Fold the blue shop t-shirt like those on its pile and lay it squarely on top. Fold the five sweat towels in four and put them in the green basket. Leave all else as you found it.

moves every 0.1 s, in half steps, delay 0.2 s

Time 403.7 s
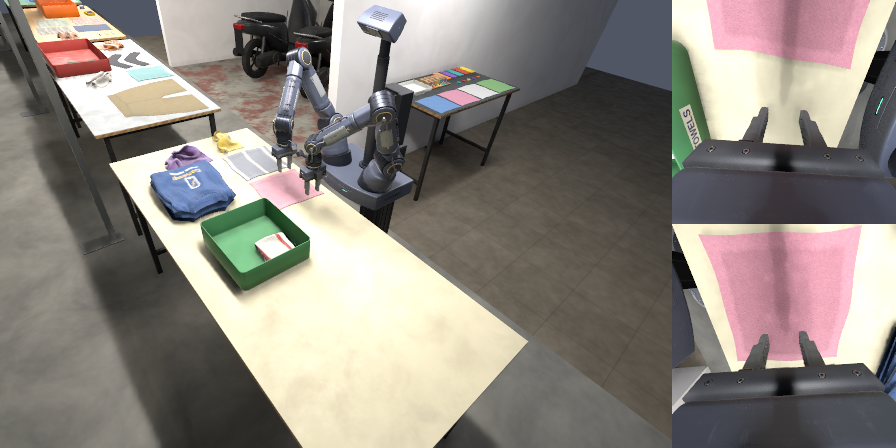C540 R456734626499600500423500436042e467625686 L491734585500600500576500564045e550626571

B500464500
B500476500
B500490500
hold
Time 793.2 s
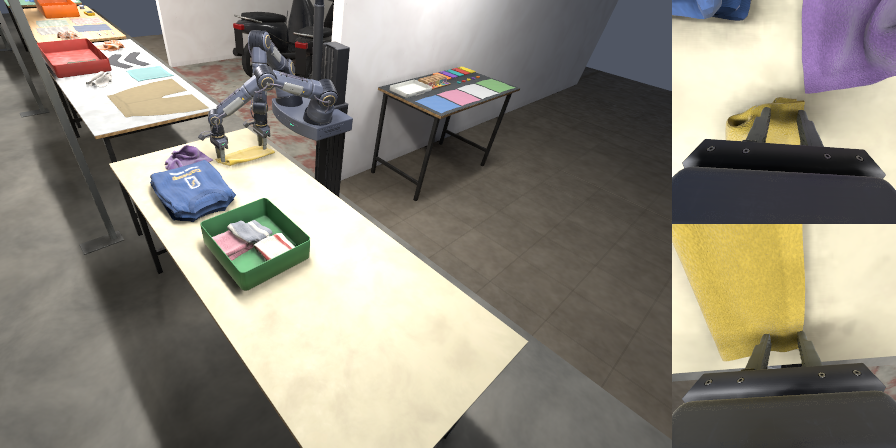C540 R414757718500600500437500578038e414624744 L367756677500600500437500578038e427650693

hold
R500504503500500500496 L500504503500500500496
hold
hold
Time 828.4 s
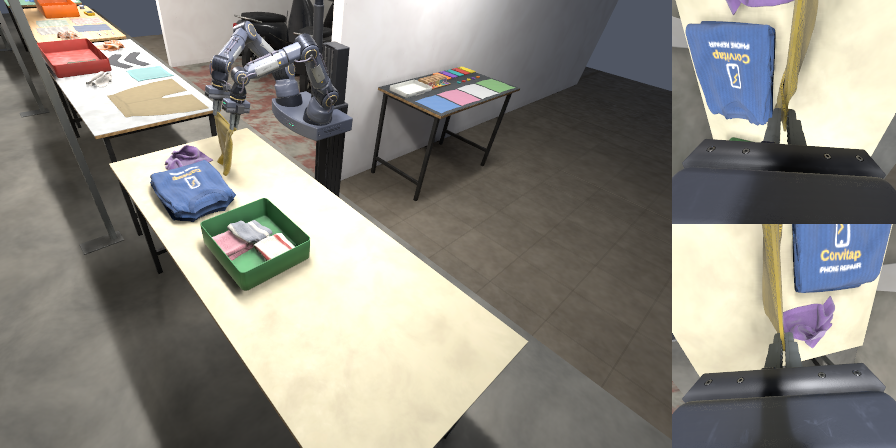C540 R369694676481597485424475439003e395619761 L398693640480597485575525561009e477610681

R530518529499500502500 L534518527497500500500
R529522528 L531522525
R530526526 L530526526
R529528525499500502500 L530528524499500502500
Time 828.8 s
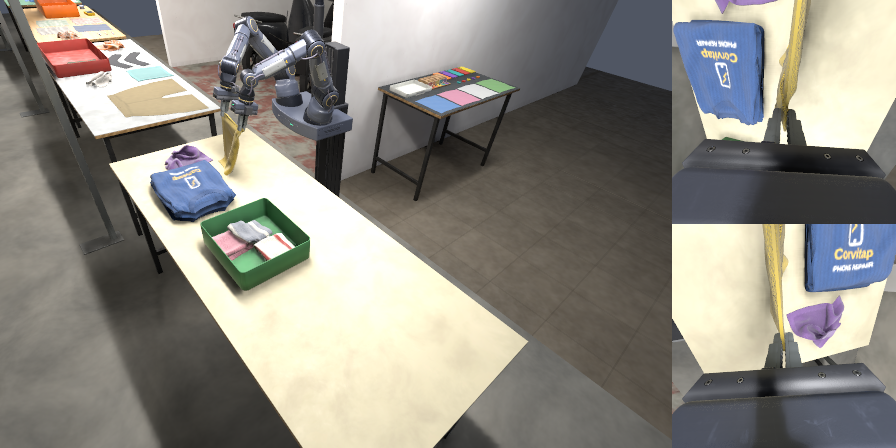C540 R376696681480597484425474439003e396615765 L404696645479597484575526561008e482607684

R527530524 L528528522
R527530524 L528528522
R527528524 L527530521
R525528523499500502500 L525530523497500500500
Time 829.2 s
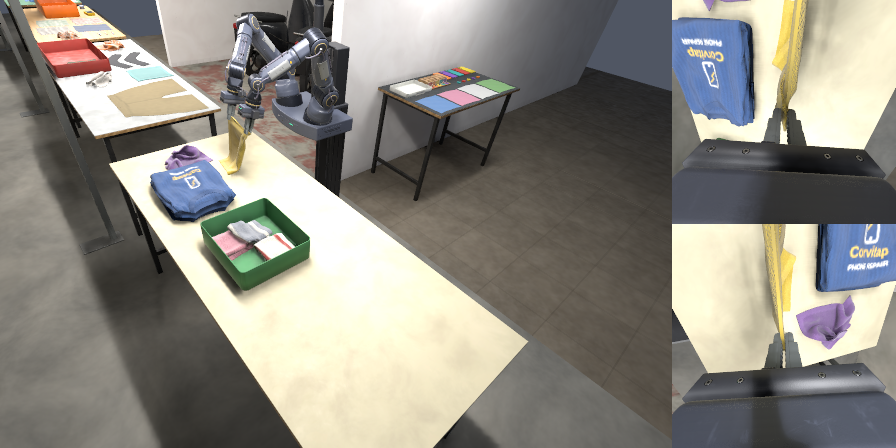C540 R382703686479596483425473439003e397613767 L411703651479596483575527561008e486605685

R524530524 L525530523
R524530524 L527530521
R527532524 L528530522
R525532523 L527530521499500502500
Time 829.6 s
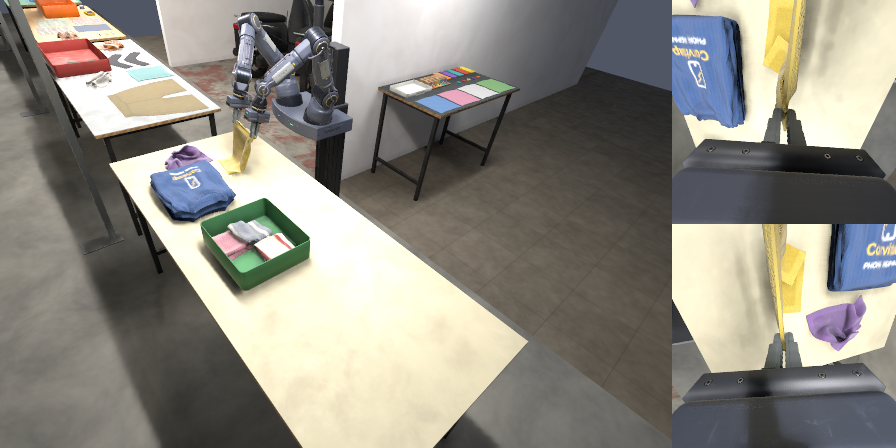C540 R388710691479596482425472439003e399611768 L416709655478596483575528560008e487604686

R525532523 L527532521
R525530523500500503500 L525532523
R525532523 L525532523
R524532521 L525530520
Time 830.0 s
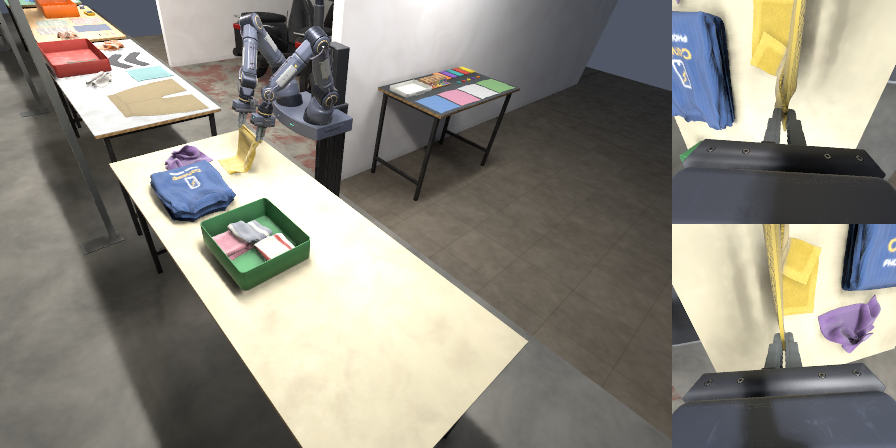C540 R393717695479596482425472439003e401611766 L422717659478596482574529560008e487604687

R524532521 L525530520
R524532521 L525532520499500502500
R525530523499502502500 L527532521
R525530523 L527532521
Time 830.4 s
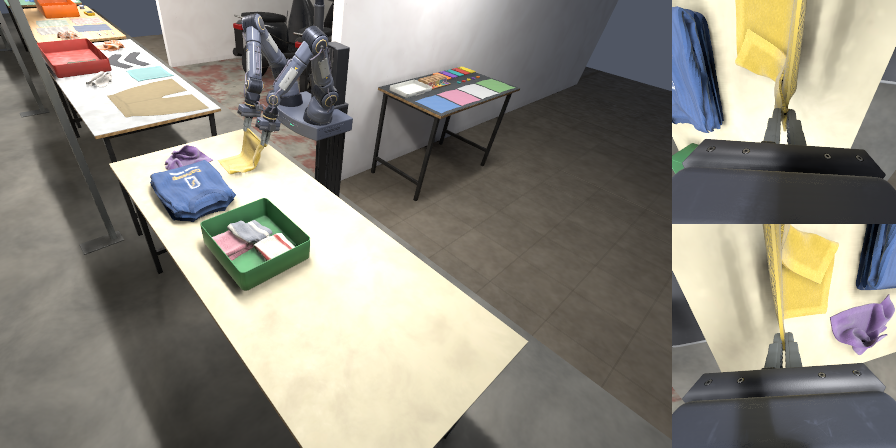C540 R398724699478596482426472439003e405611763 L427724664478596482574529560008e484604688

R525530523 L525532520
R523532523 L524534521
R524532521 L525532523
R525532523499500502500 L525532523
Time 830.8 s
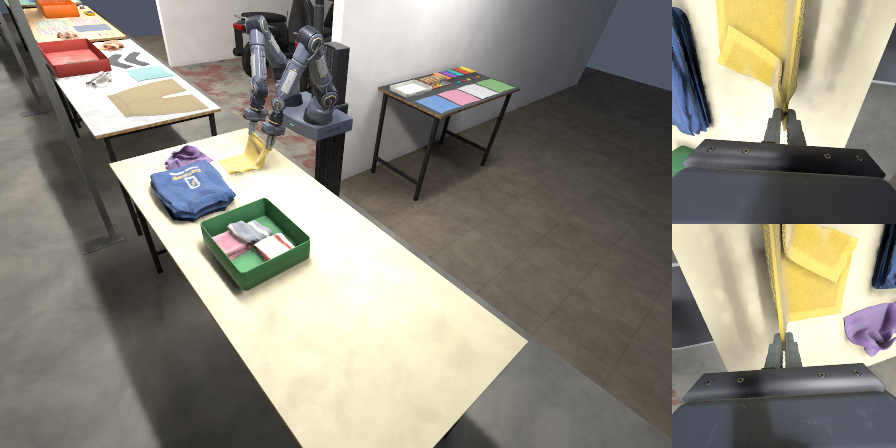C540 R403731704477596482425471440003e410611760 L432731668477596482574529560008e478604690

R525532523 L525530520497500500500
R525532523 L525532520
R525532523 L525532520
R524532521 L526532518499500502500
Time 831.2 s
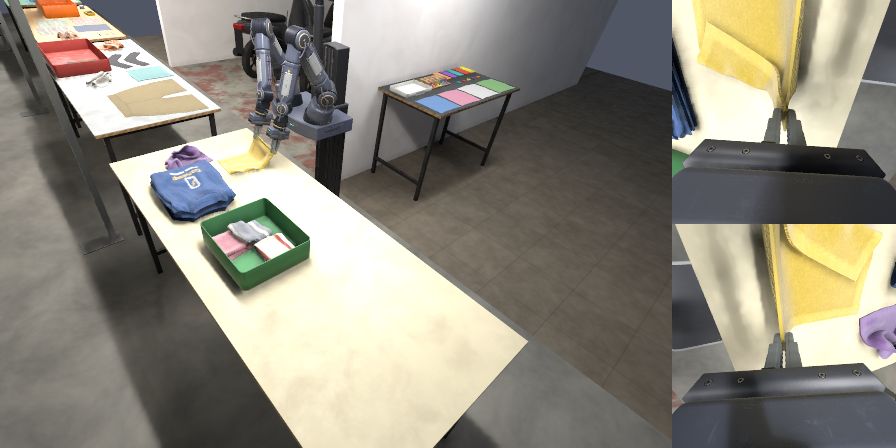C540 R409738708476595481426470440003e417613755 L437738672477596482574529560008e462606700

R525532520 L528532520
R525534520499500502500 L527532521
R524532521 L525532520
R524528521 L524530519
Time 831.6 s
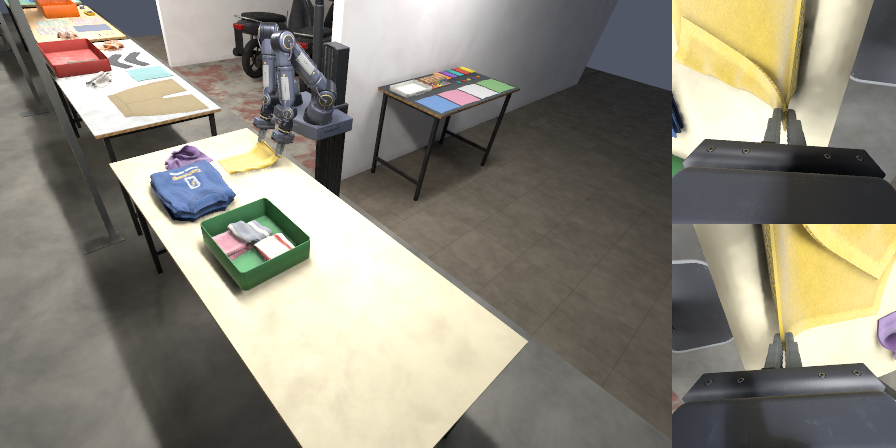C540 R414746712477595481426470440003e428616749 L442745676476595481574530560008e446614708

R521526519 L520526516497500500500
R514520514 L516520512
R510512510 L511512509
L506506505
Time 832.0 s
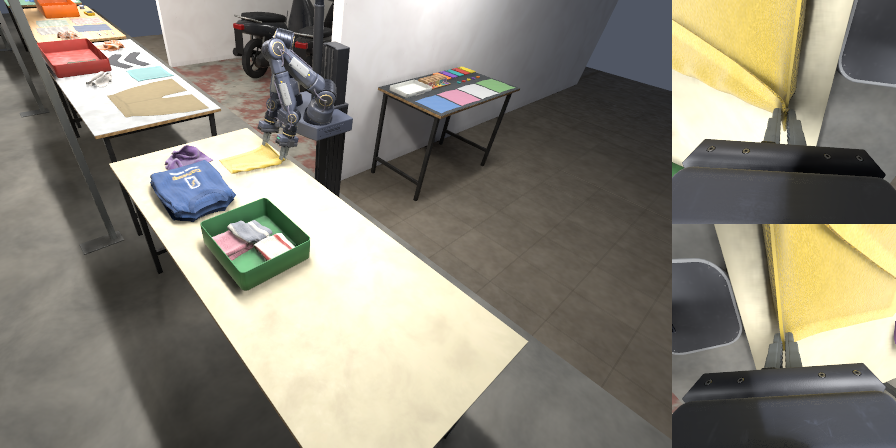C540 R418752716476595481426469440003e447621744 L447752680476595481574531560008e435625710

L503502502500500500500
R500500503
hold
hold
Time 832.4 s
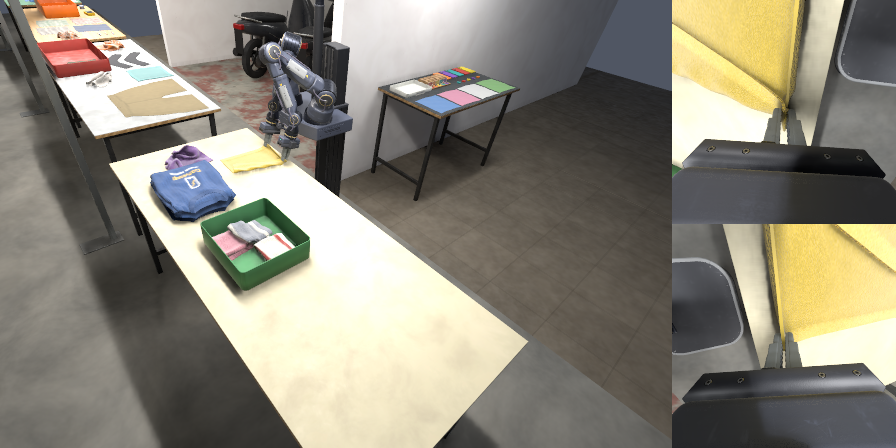C540 R420754717476595481426469440003e453624743 L448754681476595480574531560009e432628711

R497496500499500502512 L498496499500500500507
R494496498500500500520 L495496496500500500515
R492496497500500500500 L494496495
R491496495500500500524 L492496497498500499520
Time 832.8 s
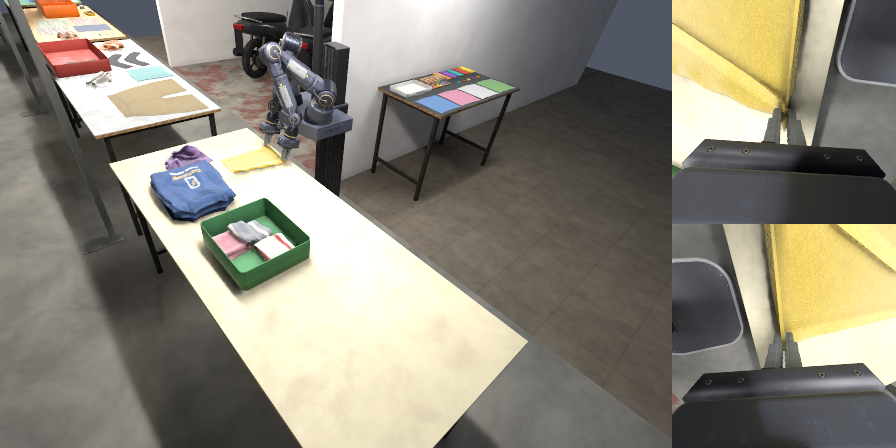C540 R419754717476595481426469440003e454624743 L448754681476595481574531560008e433628710

R494496498 L495496496
R497496498 L496496499
hold
R502498501 L500498503
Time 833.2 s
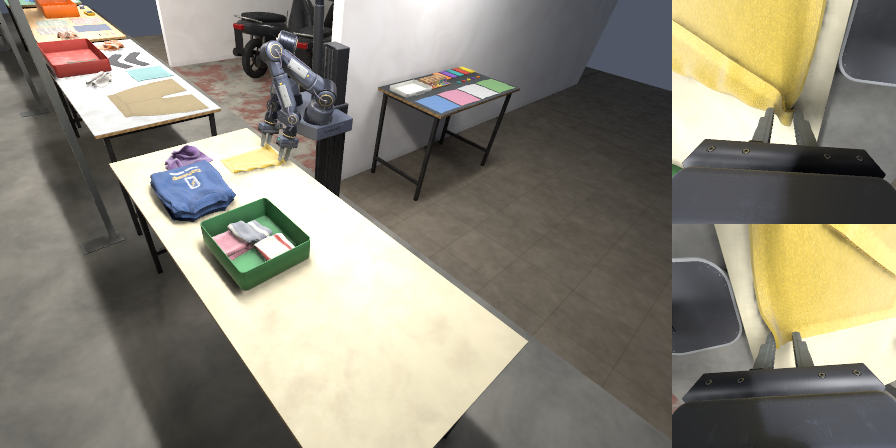C540 R418753716476595481426469440028e448622743 L447753680476595481574531560028e434626710

R507494508 L508494509
R513490513 L517486514
R520480516 L520468516504500495500
R522472517501500498504e450464527 L519456515509500492505
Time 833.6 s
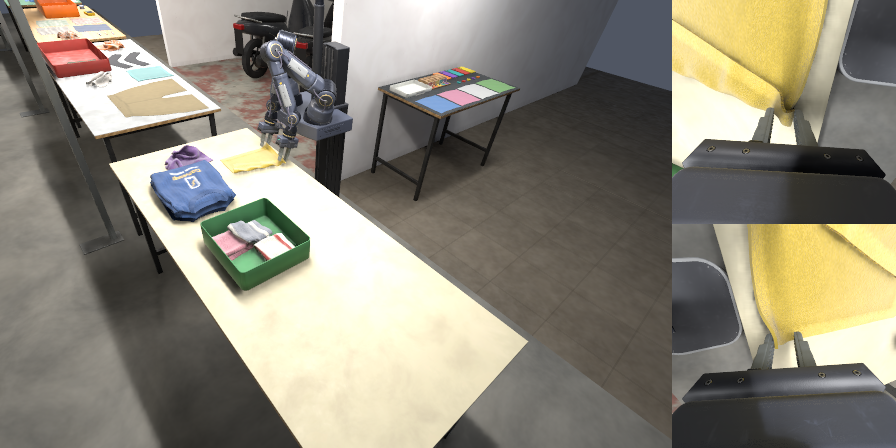C540 R418753716476595481426469440027e448622743 L447753680476595481574531560028e434626711

R514476514504500495500e421468522 L511460509510500490500e584428475
R504486508505500494500e419482515 L506474499507500491500e570450473
R501490506505500494500e427490511 L501482498507500491500e572462457
R502490504505500494500 L501480498507500491500e588464440
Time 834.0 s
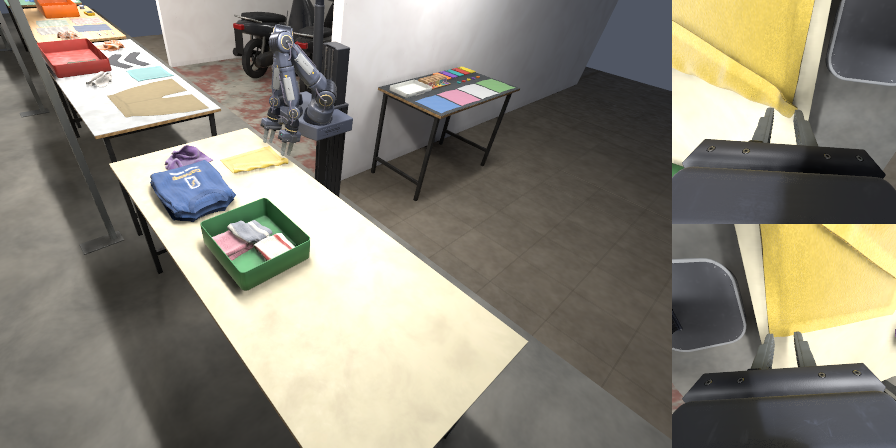C540 R422748719477596482426471440031e441616748 L451745683480597486575524561033e447613708

R502490504505500494500 L501482496506500492500e603472421
R502492504505500494500 L501482496506500492500e620488406
R501488506506500492504 L497476488505498491503e625500410
R500480510511500486500 L492466484507492488500e607508429
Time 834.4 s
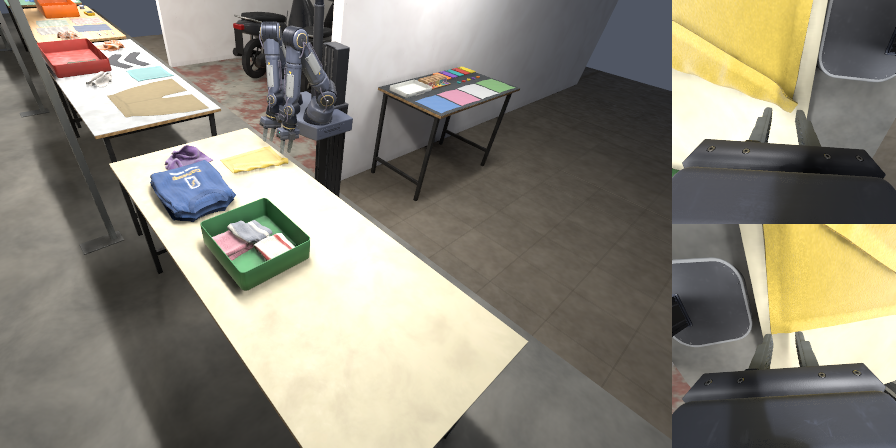C540 R422746719482597486424477439031e427614750 L451741682487599491577516562033e465606697

R497476513512504482506 L482468484510484487505
R494478511508514486500 L470478486510476490500
R494480508505522491500 L457486484507468495500
R495482506503526492500 L449488477504464498500
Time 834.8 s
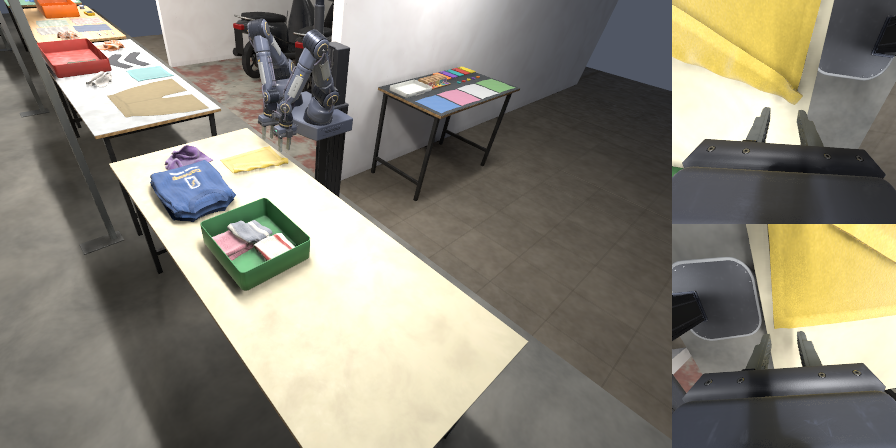C540 R422743721491599493422488438037e410614756 L449736678495600495574507567038e486607683

R490482503503526492503 L442490477503464500500
R489484501503524492500 L437492476503466500500
R490484500502526494500 L433492475501464498503
R493486502504526495500 L436494478501466498500
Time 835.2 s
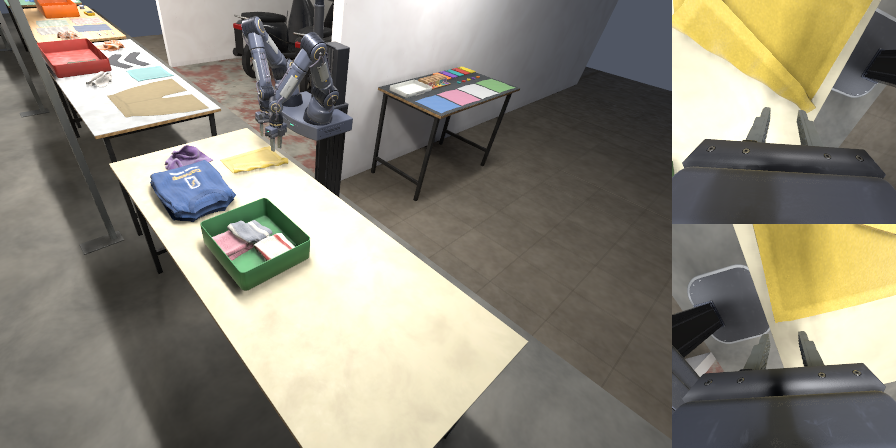C540 R420739722496600497412495452040e404614760 L439733673498600499555502583038e482609680

R496486499502526497500 L439496480501466498500
R496488499501526498500 L440500483500464500500
R496488499500526500503 L437504489497464500500
R497488500500526500500 L432508492497466500500
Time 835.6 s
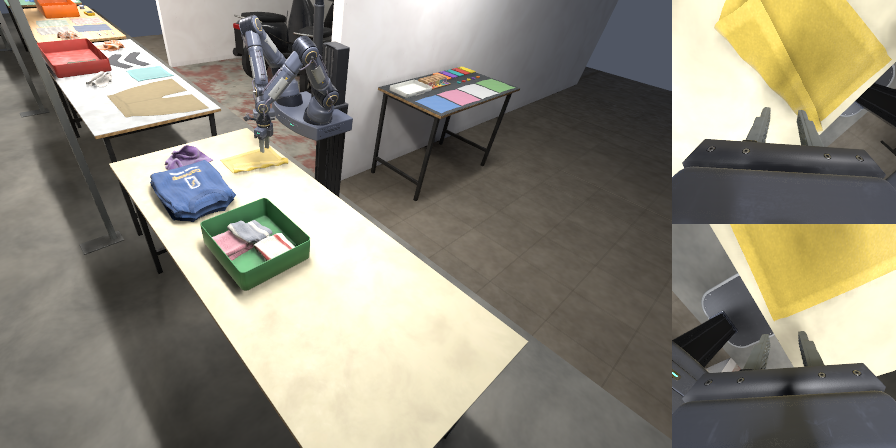C540 R418736721500600500405500470040e401613763 L425732667500600500532500595039e474613679

R497490500500526500500 L431512497497466500500
R498490499500526500500 L432516499497466500500
R498490499500526500500 L432518505497464500500
R498492499500526500500 L437522506496464502500
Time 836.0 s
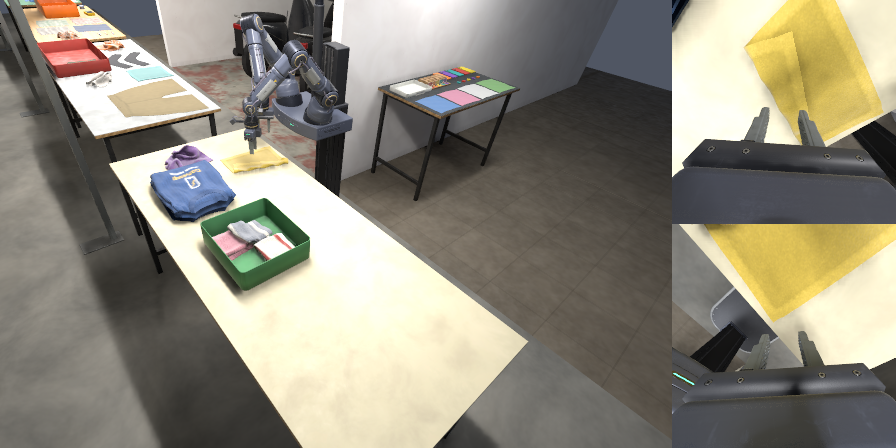C540 R417734721500600500401500489042e403611764 L411734665500600499506501600041e463618680

R500492497500526500500 L443526504496468502500
R502492494499526502500 L446534503499474502500
R503494492499522502500 L455536502499482502500
R504496495500518500500 L469534504497488500500
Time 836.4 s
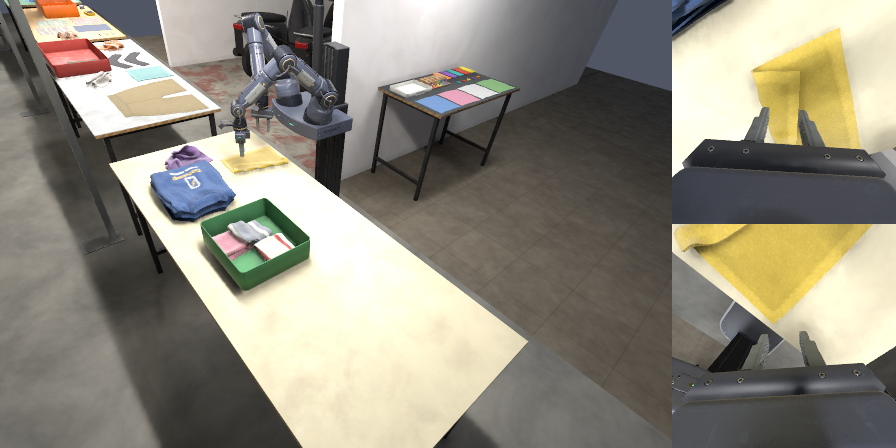C540 R417732720500600501400500509043e404610765 L397739665501600497480503598041e450625683

R504498498500512500500 L482524504
R503498500 L493510502500498500500
L500500500
hold
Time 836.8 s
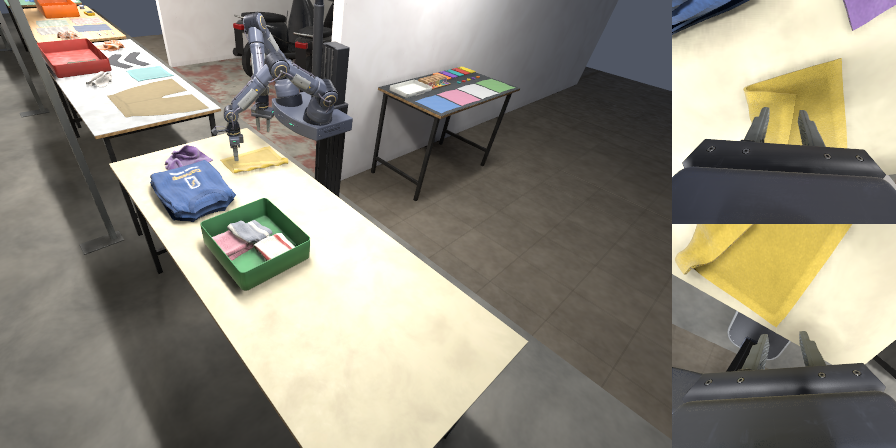C540 R417731719500600500402500522043e407610764 L389746666501600496471504596041e443633684

hold
L500504503
L500512503
L503518502
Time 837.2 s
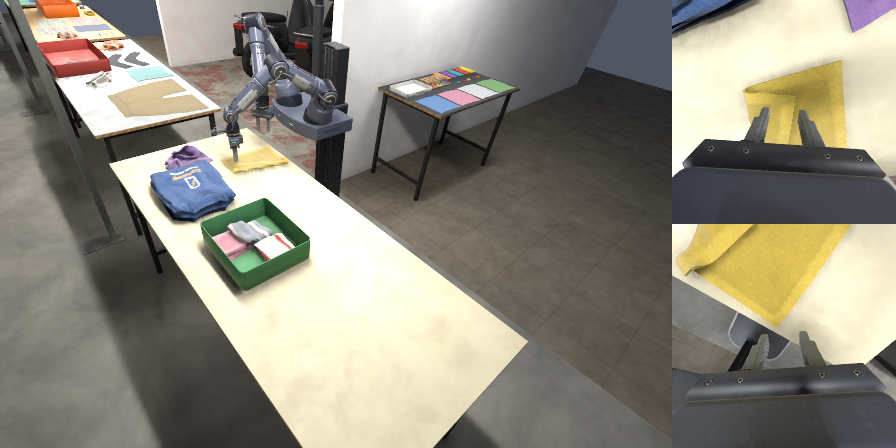C540 R417731718500600500403500522043e407610764 L389746666501600496470504595041e442633684

L503520502
L503520502
L502518501
L502516501
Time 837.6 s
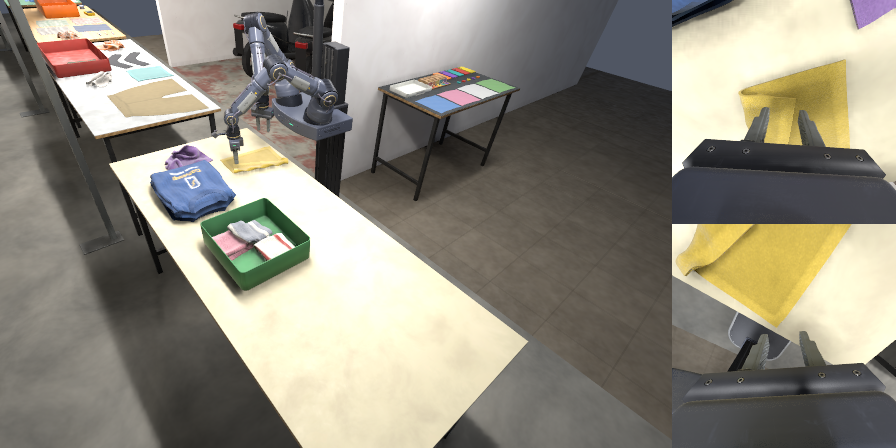C540 R417731718500600500403500522043e407610764 L389751666501600496471504595041e441635683

L502516501
L502514501
L500512500
L500508500
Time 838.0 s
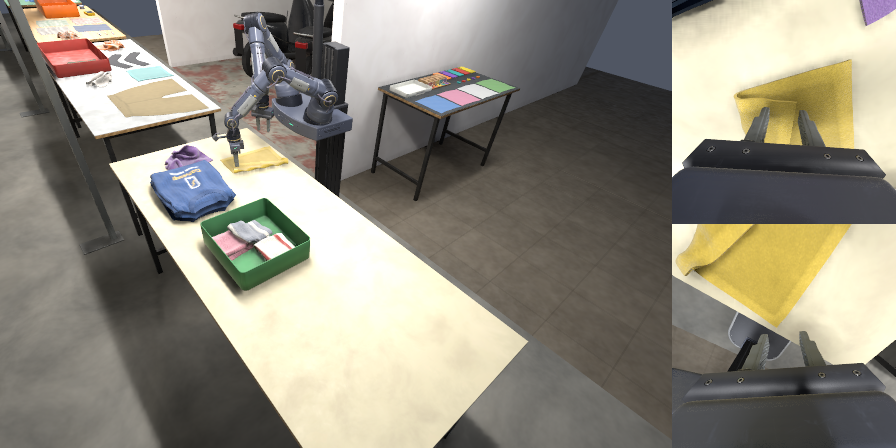C540 R417731718500600500402500522043e407610764 L389755666501600496471504595041e440638683

L502506501
hold
hold
L502500501
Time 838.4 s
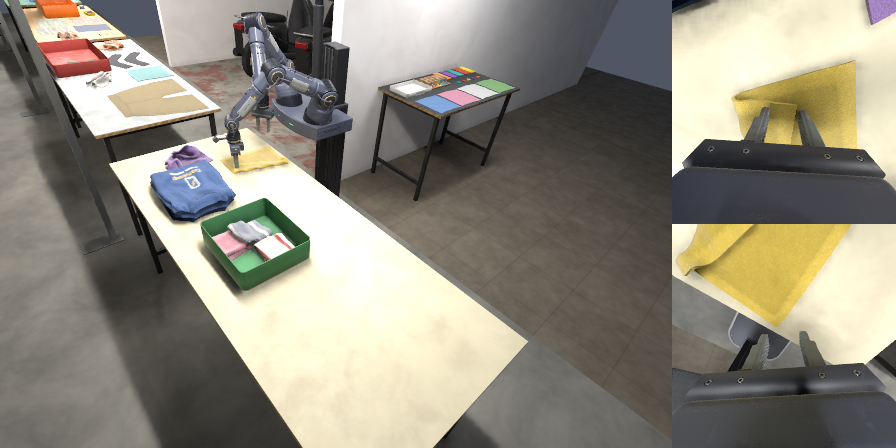C540 R417731718500600500402500522043e407610764 L389756666501600496471504595041e439639683

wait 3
L502500501500500500497
hold
L502500501500500500497
L502500501500500500497
hold
hold
L502498501500500500496
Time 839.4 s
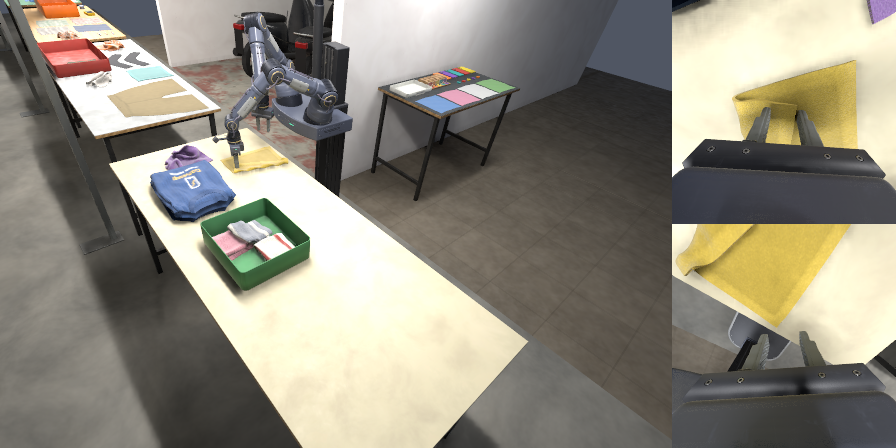C540 R417731718500600500402500522043e407610764 L389757666501600496471504595038e439639683

hold
hold
L500500503
L500500503500500500496
hold
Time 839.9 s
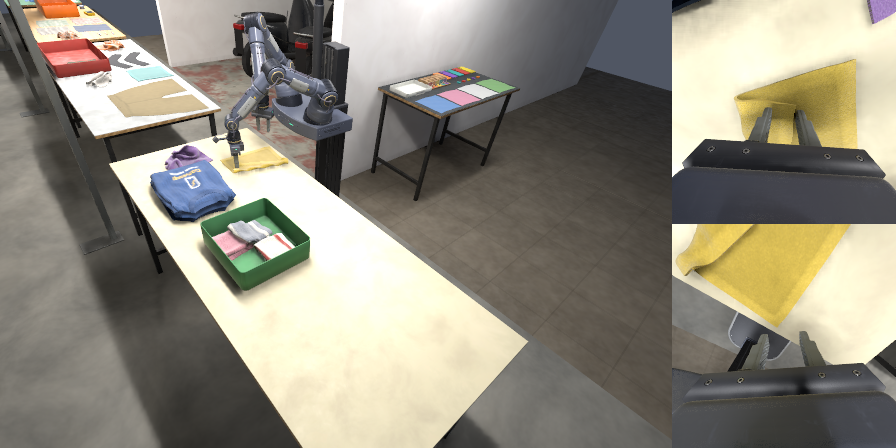C540 R417731718500600500402500522043e407610764 L389756666501600496471504596035e439639683

hold
hold
L502500501500500500497
hold
hold
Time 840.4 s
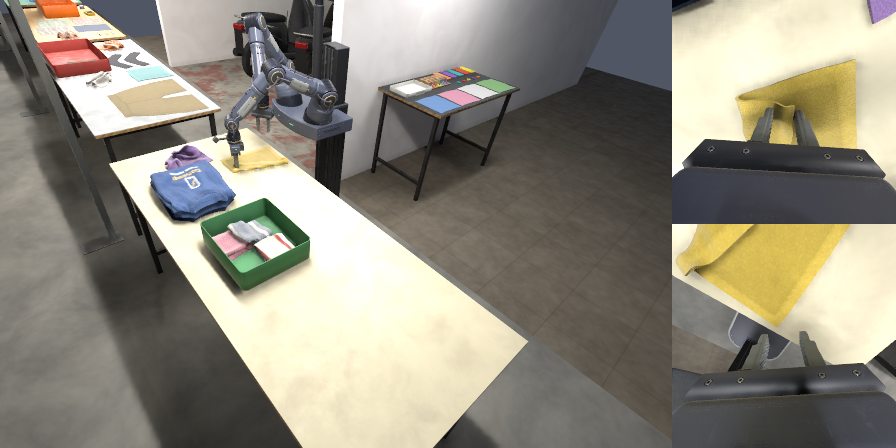C540 R417731718500600500402500522043e407610764 L389756666502600496471504595031e439639683

hold
L502500501502500501496
hold
hold
hold
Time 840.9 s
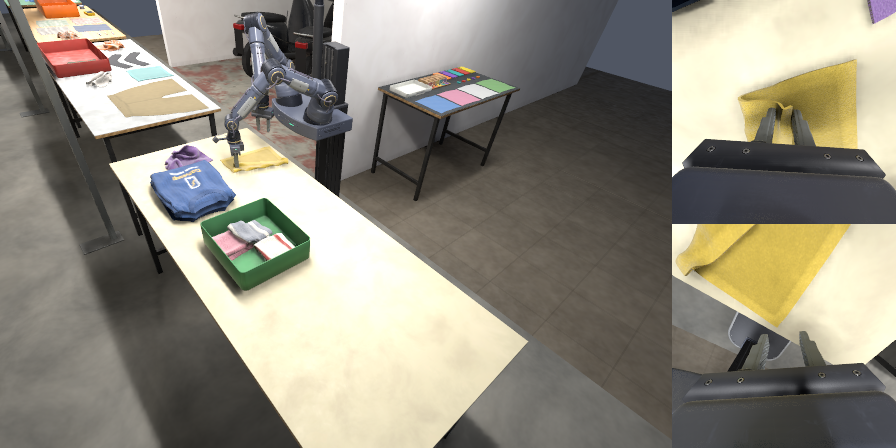C540 R417731718500600500402500522043e407610764 L389757666501600496471504596024e439639683

L500500503500500500496
hold
hold
hold
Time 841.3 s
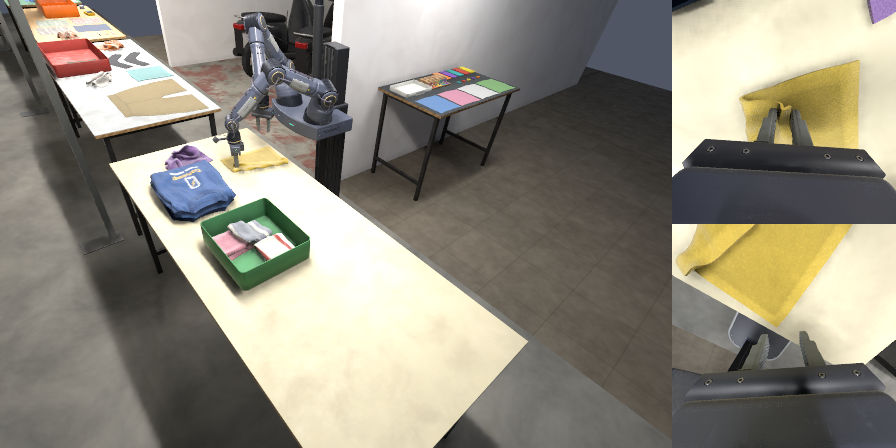C540 R417731718500600500402500522043e407610764 L389756666501600496471504596020e439639682

L502500501500500500497
hold
hold
hold
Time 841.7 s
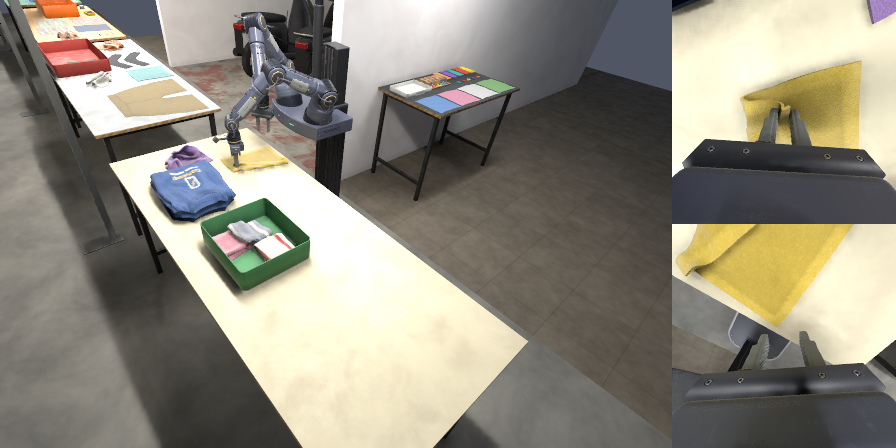C540 R417731718500600500402500522043e407610764 L389756666501600496471504596017e439639683

L502500501500500500496
hold
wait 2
L500500503500500500496
hold
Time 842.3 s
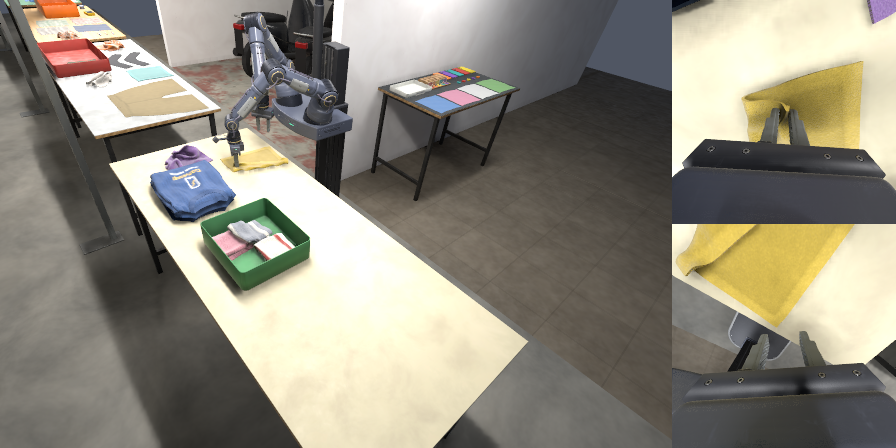C540 R417731718500600500402500522043e407610764 L389756666501600496471504596014e439639683

hold
hold
L502500501500500500496
hold
hold
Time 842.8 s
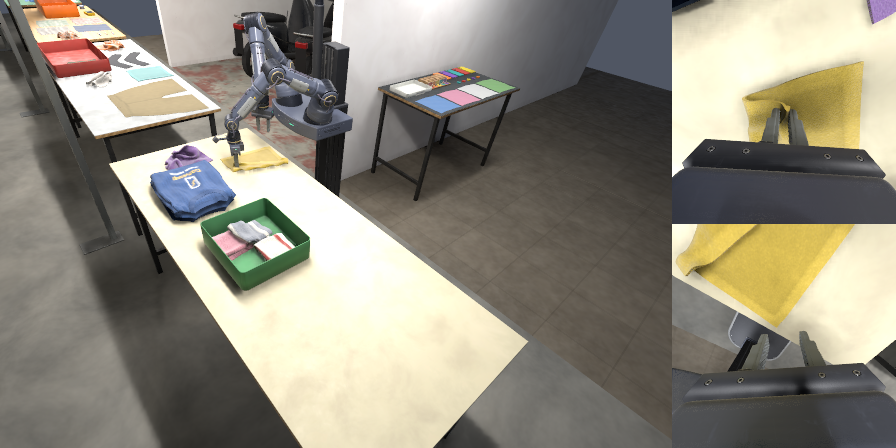C540 R417731718500600500402500522043e407610764 L389756666501600496471504596012e439639683

hold
L502500501499500502497
hold
hold
hold
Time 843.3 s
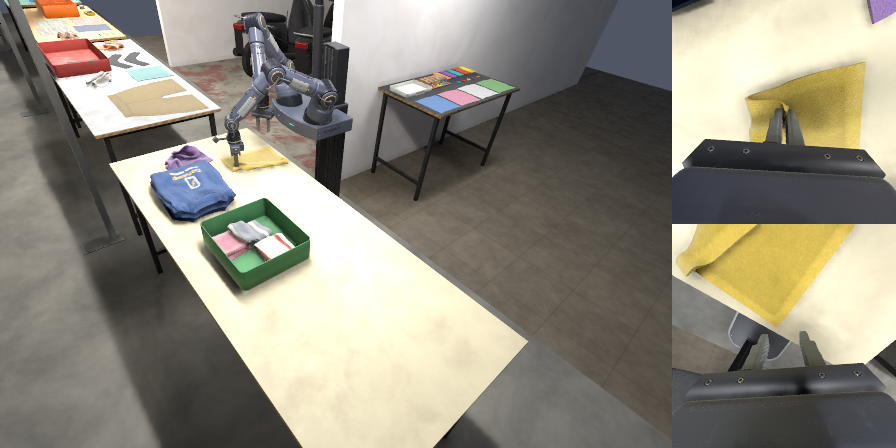C540 R417731718500600500403500522043e407610764 L389756666501600496471504596005e439639683

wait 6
L502496501
L502490501503498500500
L503482500504498501500
L502476497504498501500
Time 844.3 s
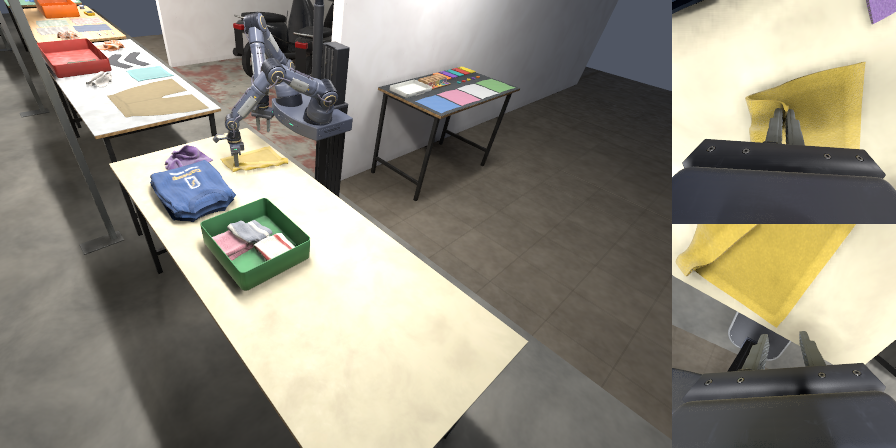C540 R417731718500600500402500522043e407610764 L389756666501600496471504595005e439639683

L503470492504496501500
L506468489504496501500
L508468486506494502500
L510470485508492503500
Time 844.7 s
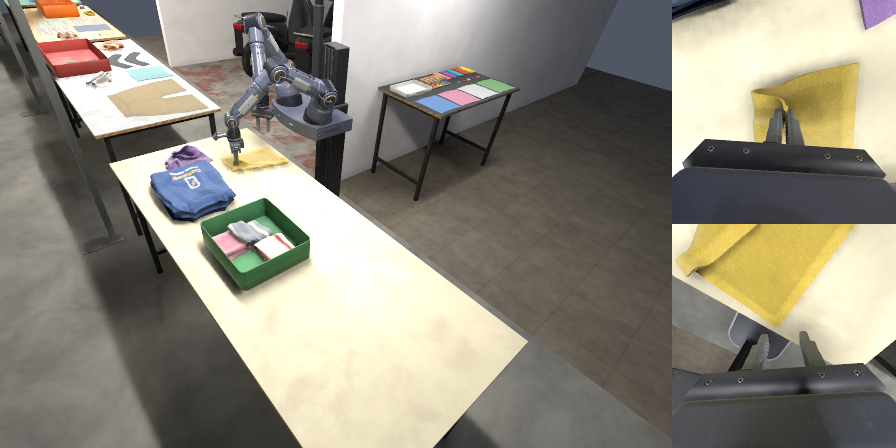C540 R417731718500600500402500522043e407610764 L390751664500600499468501595005e442637681

L511474483509490505500
L511476480508492503500
L513478477508492503500
L513480477508492503500
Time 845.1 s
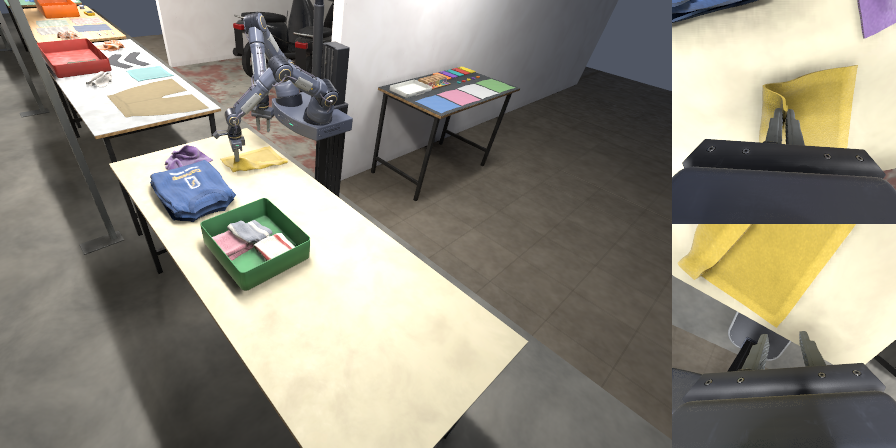C540 R417731718500600500402500522043e407610764 L392745661498600505463495593005e447634678

L514486483506494502500
L510490487504496501500
L505492494
hold
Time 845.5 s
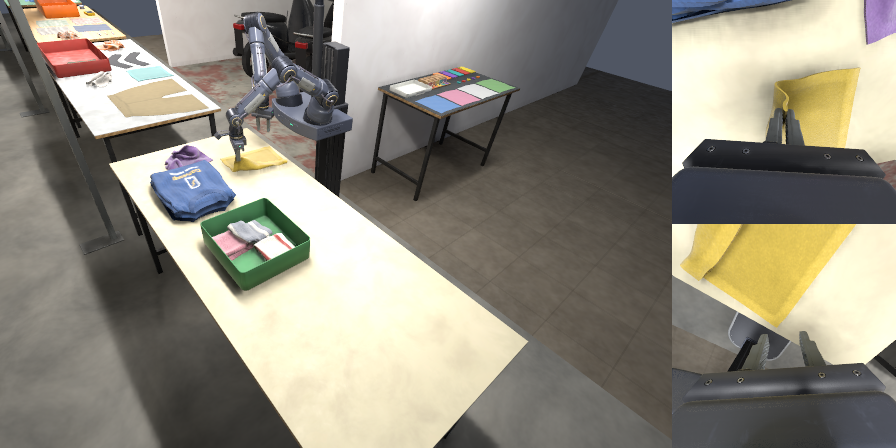C540 R417731718500600500402500522043e407610764 L394742656496600509459490591005e452633674

hold
hold
L504500495502498501500
L508500486506494505500
L512498479511492506500
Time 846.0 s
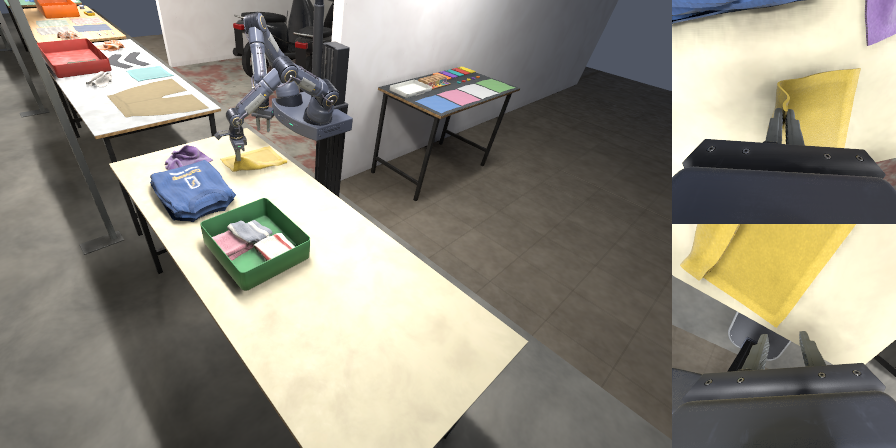C540 R417731718500600500402500522043e407610764 L395741655495599510458489590005e453633673

L515498471514490508500
L516498470517490508500
L516500470517490508500
L517502472515490510500
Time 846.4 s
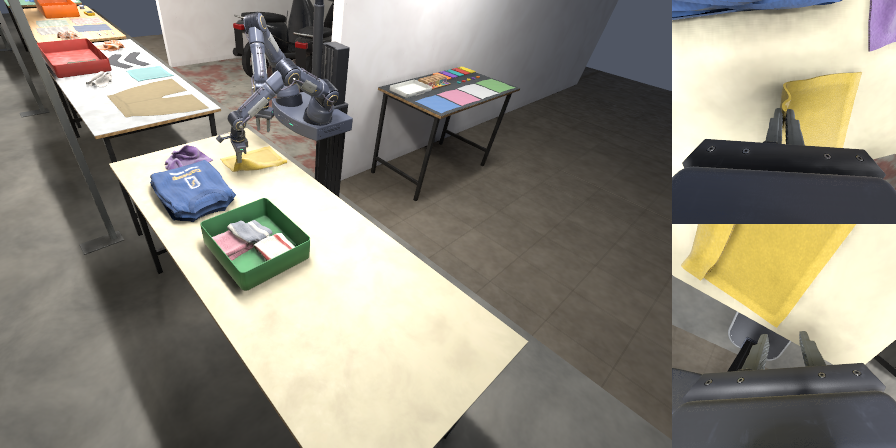C540 R417731718500600500402500522043e407610764 L396741652492599515455483588005e458634668

L515506474515490510500
L514514476515492510500
L511520476514494508500
L513522477512494507500
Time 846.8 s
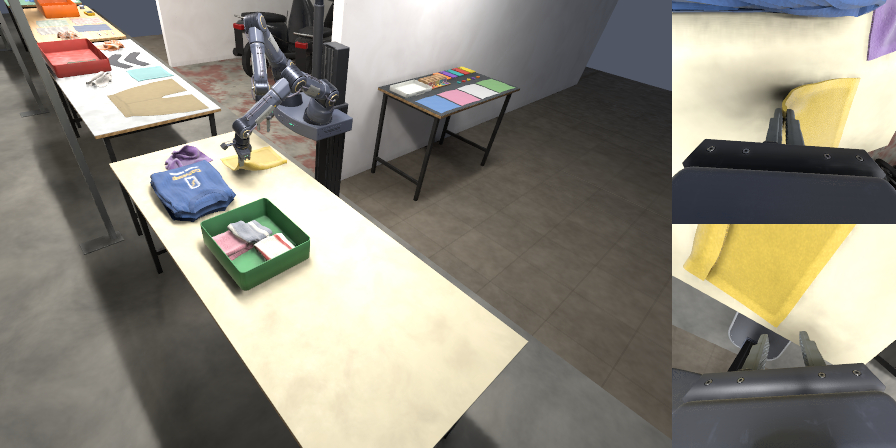C540 R417731718500600500402500522043e407610764 L400742645484595525450470581005e464639661

L513524480513494510500
L513524480513494510500
L513522480513494510500
L512522482514496508500
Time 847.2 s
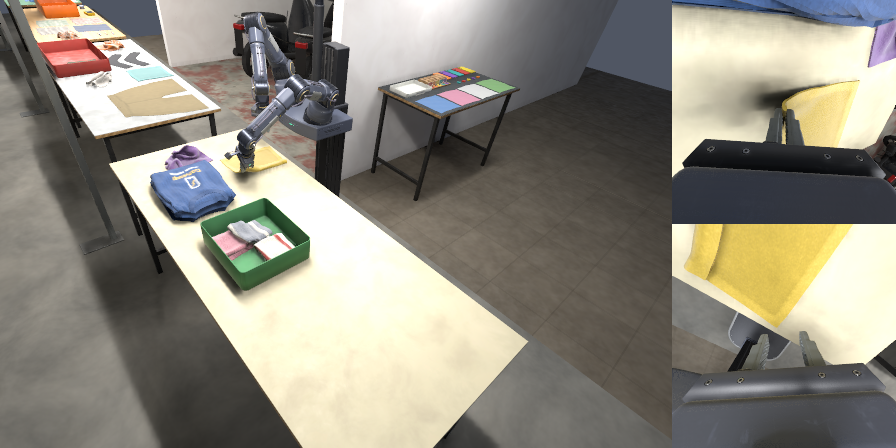C540 R417731718500600500403500522043e407610764 L403747639476591535449458575005e469647655

L512520484514496508500
L509514489509498507500
L507508495506498505500
L504502498
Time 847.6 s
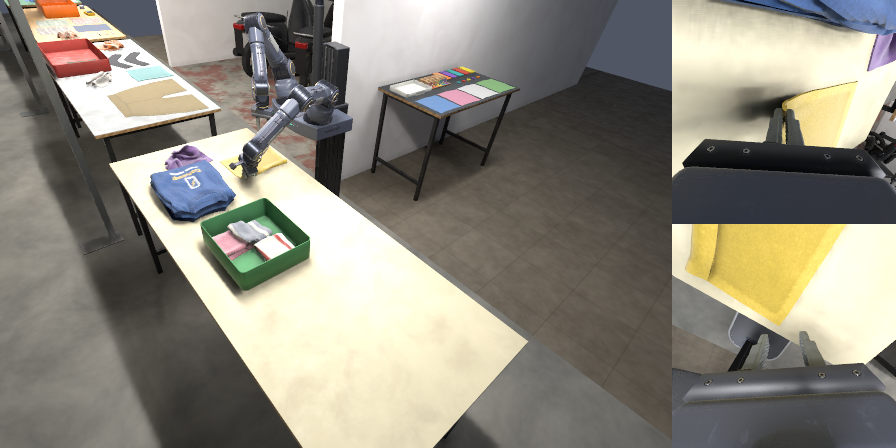C540 R417731718500600500402500522043e407610764 L406752635469585543449447568005e473656651

L502500501
hold
hold
L498496506500500500510
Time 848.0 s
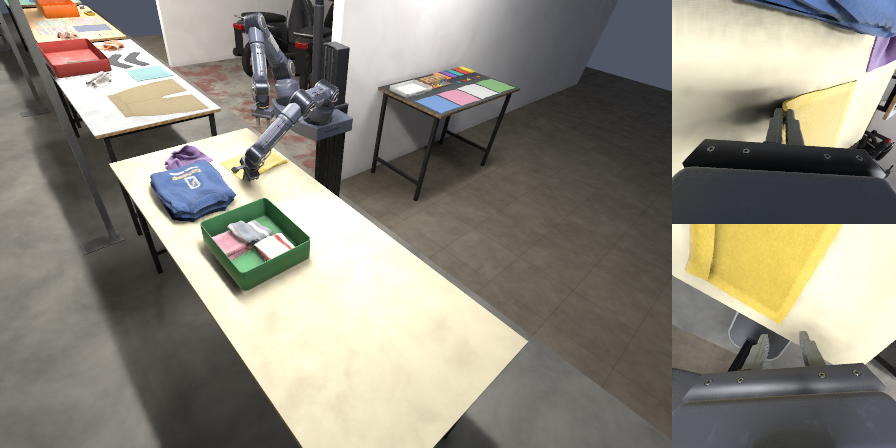C540 R417731718500600500402500522043e407610764 L406753633466583545450444566005e474659650

L497494508500500500518
L495492509
L495492509500500500521
L497494508
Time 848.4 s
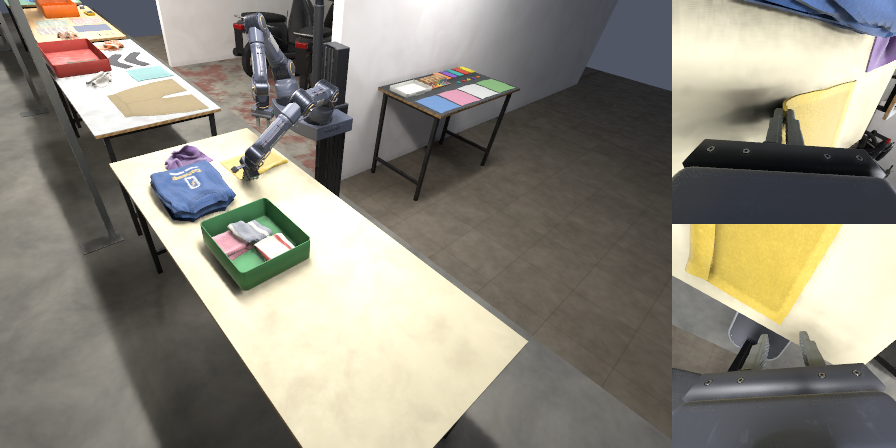C540 R417731718500600500402500522043e407610764 L406753634467583545450444566005e474659650

L498494506
L499496504
L500496503
L505496497
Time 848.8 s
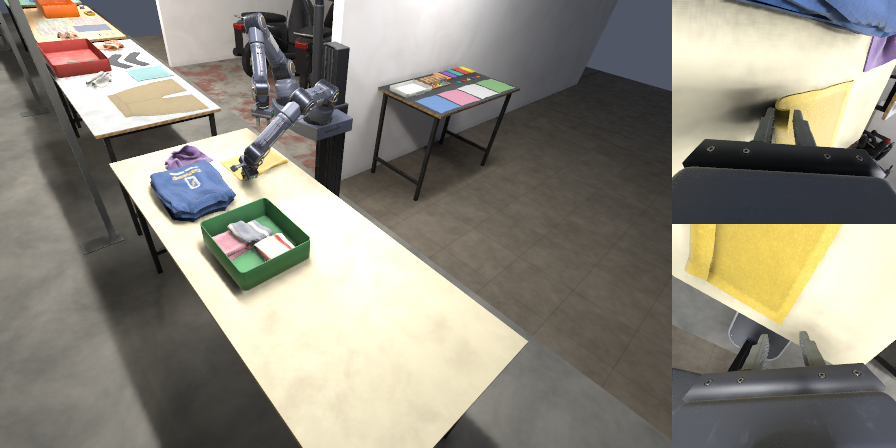C540 R417731718500600500402500522043e407610764 L405752635467583545450444566026e473658650

L511490489
L518480481
L520468478497500500505
L514462486488500493500
